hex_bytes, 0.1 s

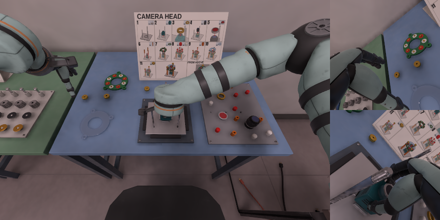R 1 447 316, 2 100 -2, -1 2 100, 38, tips 14 11 104, 21 62 105, 5 62 105. L -285 302 315, 0 100 0, 34 0 -94, 81, tips 13 10 103, 18 -89 104, 3 -90 105. Base. Head 0 48. Camera 508, 0 82 57, 100 0 0

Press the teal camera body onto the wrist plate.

80180080E800800800B57800800800800800800800800800800800800800800800000800800800800800800800800800800800800800800
